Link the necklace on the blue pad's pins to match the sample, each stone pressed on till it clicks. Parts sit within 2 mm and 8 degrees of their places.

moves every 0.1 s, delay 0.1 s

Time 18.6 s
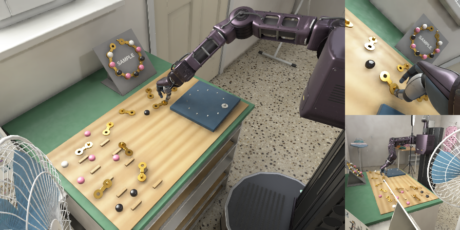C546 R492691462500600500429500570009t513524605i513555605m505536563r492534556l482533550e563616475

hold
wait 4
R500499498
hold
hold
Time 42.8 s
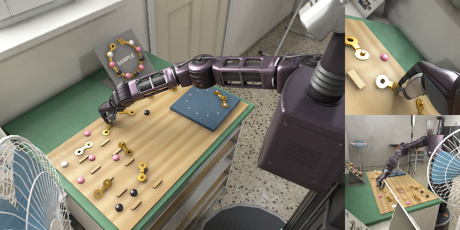C546 R440695431500600501413500549000t513529604i515547606m505537560r492534553l482533548e525630424

R503482501500499500500i501489496r500500498l501501498
R507473502500497500500m500500497r500500498l500500498
R516474507500494500500t502510497r500500498l500500498
R527482512500490500500m500500498r500500498l500500498
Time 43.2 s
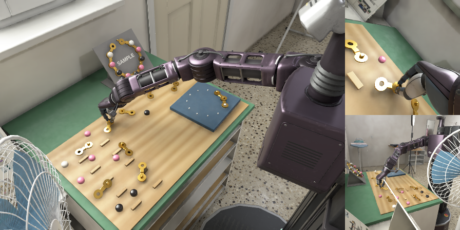C546 R441689431500600501412500548000t512530604i515547606m505537557r492534551l483534546e527626429

R540492518499486499500m500500498r499500498
R550496522499482499500m500500498r499501498l500501498e549489550
R556498525499480500500e553490547
R558499526500479500500i500490496m500501498r500501499e556490541
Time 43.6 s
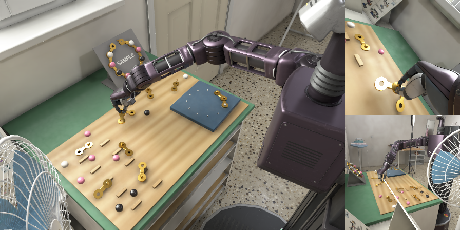C546 R455684438500600501405500532000t513529604i515547606m505537555r491534549l482534544e540621446

R558500525500478499500
R558500525500478499500
R557499525499479499500
R558499526499479500500r500501499
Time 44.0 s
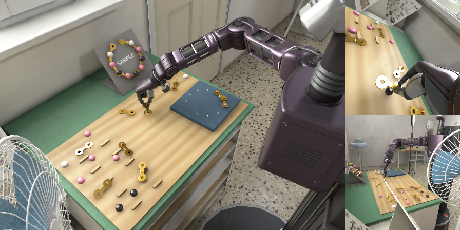C546 R477684448500600501400500504001t513529604i513547606m505538553r492535548l482535543e562617461

R558499526499479500500
R558499526499478500500
R558499526500478499500
R557499526500478499500
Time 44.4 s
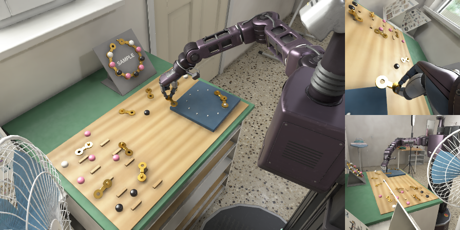C546 R502684460500600500404500473001t513529604i513547606m505538553r492536547l482535543e588616466

R557500526500479499500
R557500526499479500500
R555500525499480500500
R549500523499482500500
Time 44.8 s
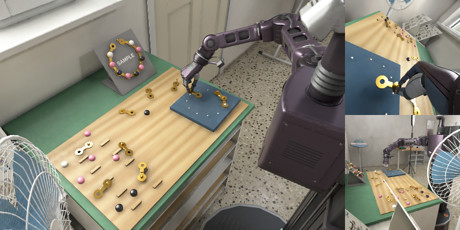C546 R525684470500600500415500447001t513529604i513547606m505538553r492536547l482535543e603617465

R539501518500485500500e514495498
R527502512500489499500e506497499
R515502507500494499500
hold
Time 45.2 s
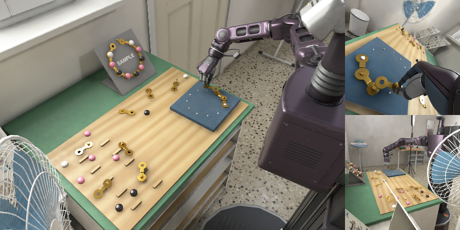C546 R538684477500600500426500432001t513529604i513547606m505538553r492536547l482535543e607616465

R502501500
R500501499
hold
hold
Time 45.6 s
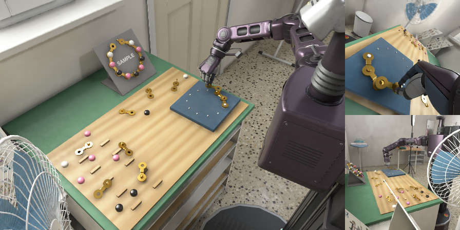C546 R539685477501600499427500432001t513529604i513547606m505538553r492536547l482535543e607617465

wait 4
R499500499
hold
hold
hold
R500500499498499499500
R499501498495499497500
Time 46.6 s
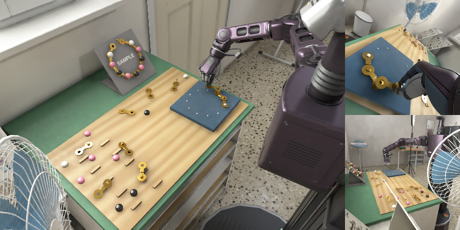C546 R539685477501600499427500432001t513529604i513547606m505538553r492536547l482535543e606617465

R498503498494499497500
R498505499496500498500
R499506499
R500506499
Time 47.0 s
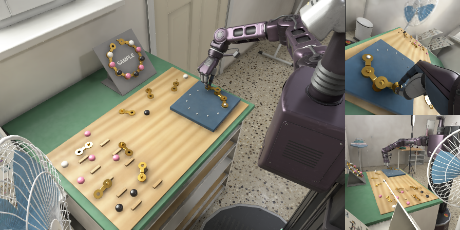C546 R539687477504600493427498431001t513529604i513547606m505538553r492536547l482535543e603619465

R500506499
R500506499
R500506499
R500506499
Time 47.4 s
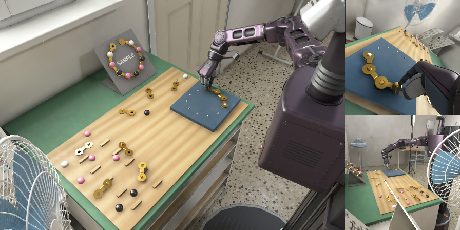C546 R539690477504600493427498431001t513529604i513547606m505538553r492536547l482535543e602620465

R500504499
R500502499
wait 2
R500500499t501505498i501495498
R500499499t499500500i500499500
R500494499t500498500i500502500
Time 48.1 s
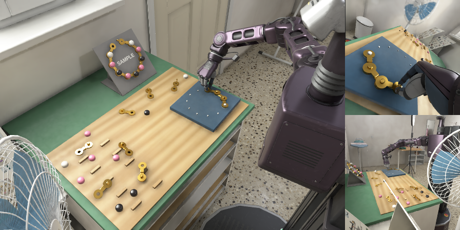C546 R539691477504600493427498431001t513529604i513547605m505538553r492536547l482535543e602620465

R500489499t500496500i499504500
R496484499500501500500t500494500i499508500m500500502r500500501l500500501
R491484500501504500500t500496500i499507500m500499505r500497503l501498502
R481489500501508499500t500499500i500504500m500499504r500498505l500499504
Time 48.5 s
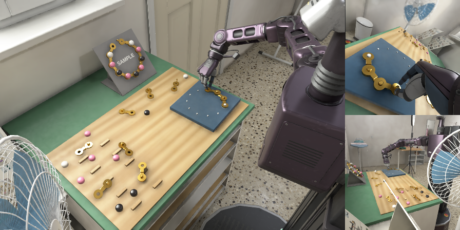C546 R538686477504600493427498432009t513524604i513553606m505538554r492536548l482535543e603618465

R472495501501513499500m500499506r500499503l500499503
R462498501501517499500r500500502
R456499502502520500500m500499503r500499502l500500501e477498502
R453499502502521500500m500500502r500500502l500500501
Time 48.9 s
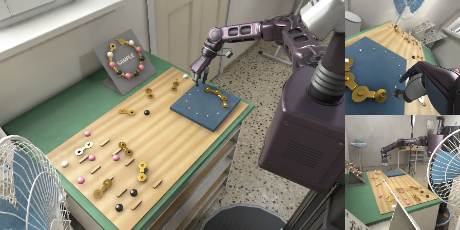C546 R528685478504600493417500444010t513523604i513555606m505537560r492534552l482533547e598619466

R452499502502521500500r500500502l500500501
R453500502503521500500l500500501
R452500503503522501500r500500502l500500501
R453500502503522501500l500500501
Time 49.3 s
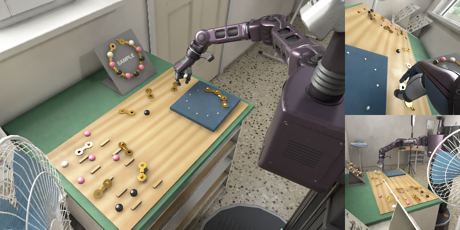C546 R508685479503600495404502472010t513524604i513555606m505536562r492533554l482533548e584618466

R452500502503522501500l500500501
R453500502503522500500l501500502e460492492
R454501502503521500500e456491489
R457503502503520501500
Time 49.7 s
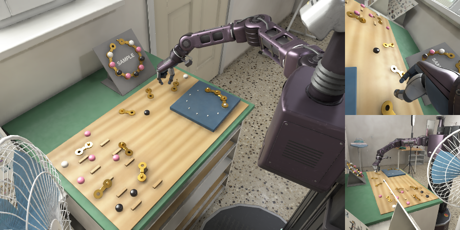C546 R491685480502600497400502498010t513524604i513555606m505537562r492533555l482533549e572617464

R463505502503517501500
R473508501502513501500
R483511500502508500500
R492511500
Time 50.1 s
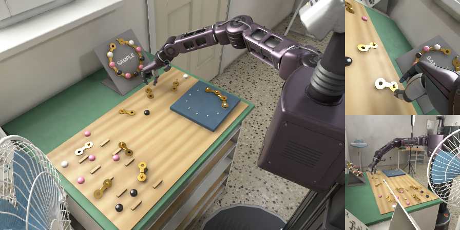C546 R477687481501600499402501521010t513524604i513555606m505537562r492533556l482533550e557617458

R498510500
R500507499
R500504499
hold
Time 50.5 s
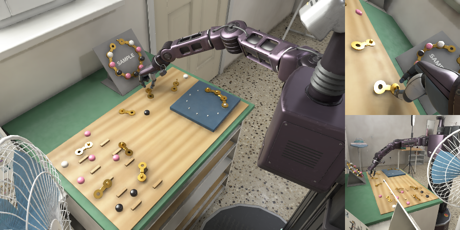C546 R475691481501600500403501524010t513524604i513555606m505537562r492533556l482533550e554620456

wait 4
R501499499
hold
hold
R501499498
hold
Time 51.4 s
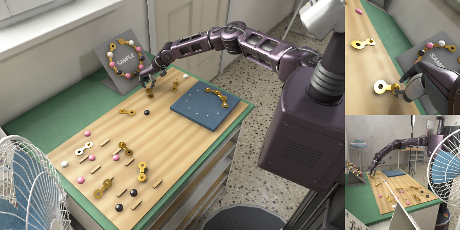C546 R475692481501600500403501524010t513524604i513555606m505537562r492533556l482533550e554620456

hold
R501501500500501501500
R501503501
R501506500500501501500
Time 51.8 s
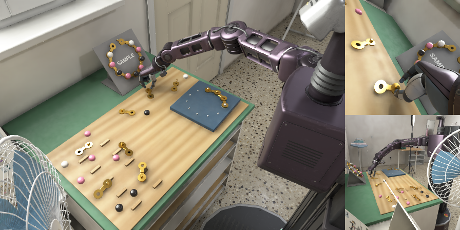C546 R475692481500600500403500525010t513524604i513555606m505537562r492533556l482533550e554620456

R500506499t500505500i500494500
R500504498
R500502499t500505500i500493500
Rt500504500i501493500
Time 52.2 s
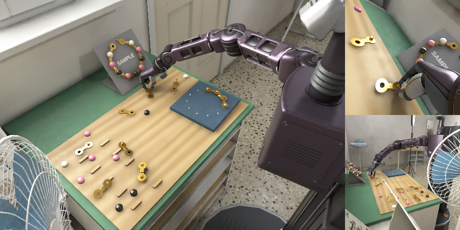C546 R475694481500600500403500525002t513528604i513550606m505537562r492533556l482533550e554622456

Rt500504500i501493499
Rt500503499i501495498
Rt500507497i501492496m500500499r500501498l500500498
Rt501512495i502488495m500500497r500500497
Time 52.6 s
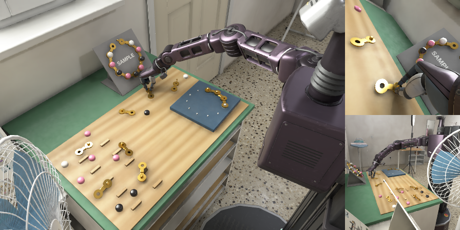C546 R475694482500600500403500525001t513529605i513547606m505537562r492533555l482533550e554622456

R501496499i502489496l500500498
R501489499m500500497r500500498l500500498
R502481499t502510497m500500497r500500498
R503473498500498500500r500500498l501500498
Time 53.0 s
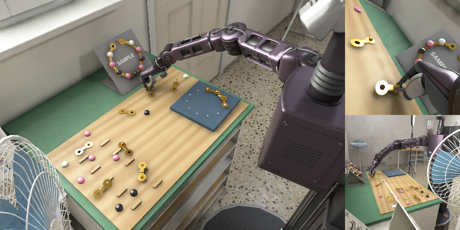C546 R475691482500600500403500525000t512530604i514547606m505537558r492534552l482533547e555620457

R508474497500494500500m500500497r500500498
R514482497500489500500r500500498l500500498
R520491496500485500500m500500498r500500498l500500498
R524497496500482500500m500500498r500501498e524502509
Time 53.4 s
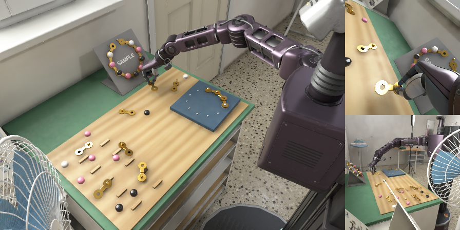C546 R480684481500600500401500513000t513530604i514546605m505537555r492533550l482533545e562616461

R527499496500480500500
R528499496500479500500
R528499496500479500500i502490496m500501499r499501499l500501499
R528499496500479500500
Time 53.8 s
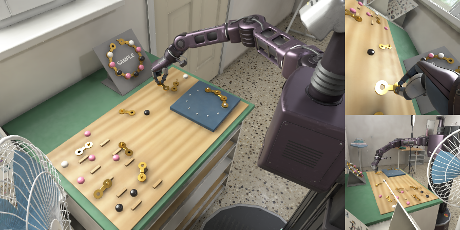C546 R490684480499600500401499485000t513530604i514546605m505537554r492534548l482534544e572618464

R528500495500479500500
R528500495500479499500
R528499496500479499500
R528499496500479500500t502510497r500501499l500501499
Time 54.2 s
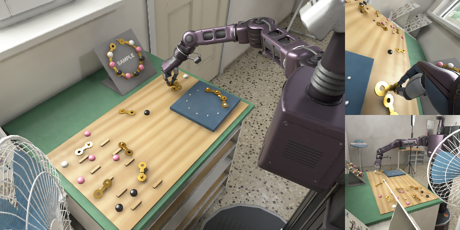C546 R501684479500600501409500458000t513530604i515546605m505538553r491535548l482534543e579620465

R529500496499479500500
R528500496500479500500
R528499496500479499500
R528499495500479499500e506497502
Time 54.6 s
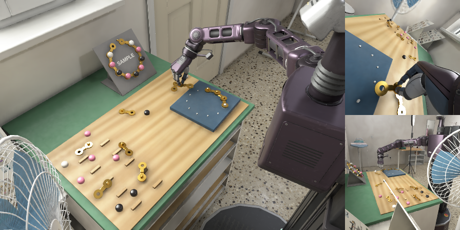C546 R511684478499600501422500437000t513530604i515546605m505538553r491536547l482535543e583621465

R528499496500479499500
R527499496500479500500
R526500496500480500500
R524501497500482499500
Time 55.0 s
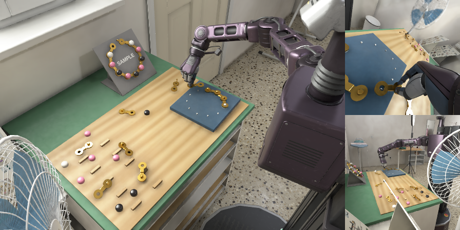C546 R523684476499600500446500416000t513530604i515546605m505538553r491536547l482535543e587620466

R519501497500486499500
R513502497500490499500
R507502498t503510497
R503502499500498500500
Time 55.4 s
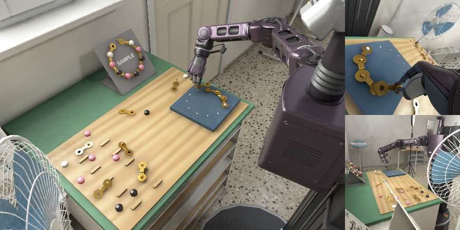C546 R528685476500600500459500409000t513530604i515546605m505538553r491536547l482535543e589621466

R501501499
hold
hold
hold
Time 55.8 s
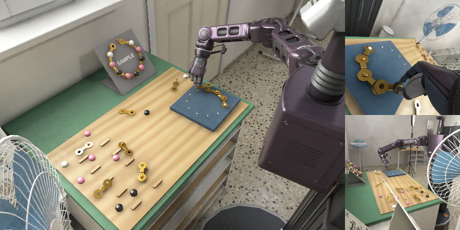C546 R529685476500600500459500409000t514530604i515546605m505538553r491536547l482535543e589621466

R500500499500502499500
R499501499500505499500
R499503499500507499500
R500504499
R500505499
